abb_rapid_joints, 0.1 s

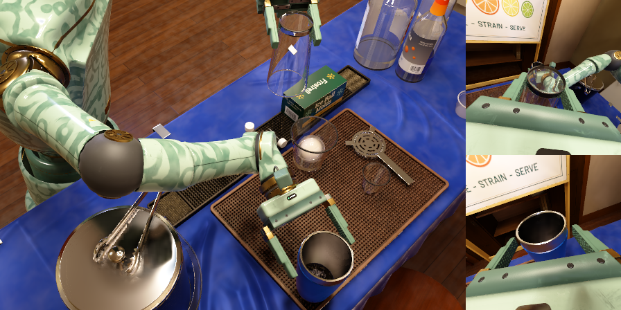R joints -46 136 41 97 67 -106 -24, 679 -473 144, 52 -80 -28, -84 -55 -1, 110. L joints 137 9 -107 72 -12 30 -66, 622 -169 355, 16 -95 -28, -99 -17 1, 63. Torso joints 144. Camera 545 -777 840, -3 59 -81, 100 6 0
T_ROB_R: MoveAbsJ [-46.2,135.9,40.8,96.8,67.3,-105.7,-23.6], vmax, fine, tool0;
T_ROB_R: g_MoveTo 109.6;
T_ROB_L: MoveAbsJ [137.5,8.7,-107.2,72.1,-11.6,30.0,-66.2], vmax, fine, tool0;
T_ROB_L: g_MoveTo 63.4;
Set_torso [144.0];

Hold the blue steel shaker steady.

T_ROB_R: MoveAbsJ [-47.5,135.9,40.1,93.2,64.3,-101.6,-25.9], vmax, fine, tool0;
T_ROB_L: MoveAbsJ [137.5,8.8,-107.2,72.2,-11.6,29.9,-66.2], vmax, fine, tool0;
T_ROB_L: g_MoveTo 53.4;
